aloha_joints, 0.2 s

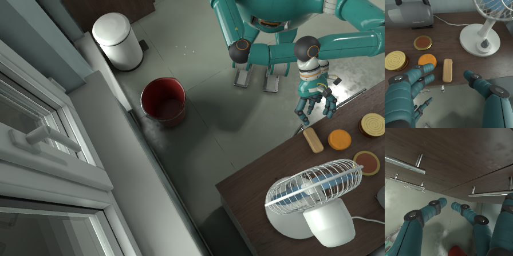R joints 131 6 -78 87 56 -86 133, 458 257 719, 50 22 -84, 82 -44 37, 53, tips 0 -12 145, 12 103 129, -12 12 147. L joints 152 62 -82 93 -106 107 1, 639 203 978, 53 40 -75, 59 -81 -1, 56, tips 0 37 145, 12 -36 146, -12 -36 146. Torso joints 220. Camera 1042 -17 1913, -28 -17 -94, -24 96 -10
[2.647, 1.083, -1.434, 1.624, -1.843, 1.869, 0.012, 0.44, 0.000, 0.037, 0.145, 0.012, -0.036, 0.146, -0.012, -0.036, 0.146, 2.281, 0.112, -1.355, 1.519, 0.983, -1.500, 2.328, 0.42, 0.000, -0.012, 0.145, 0.012, 0.103, 0.129, -0.012, 0.012, 0.147, 0.220]

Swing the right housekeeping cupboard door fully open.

[2.661, 1.089, -1.397, 1.636, -1.853, 1.905, 0.011, 0.45, 0.000, 0.037, 0.145, 0.012, -0.036, 0.147, -0.012, -0.036, 0.147, 2.268, 0.103, -1.309, 1.534, 0.941, -1.559, 2.313, 0.42, 0.000, -0.012, 0.146, 0.012, 0.105, 0.127, -0.012, 0.011, 0.147, 0.196]
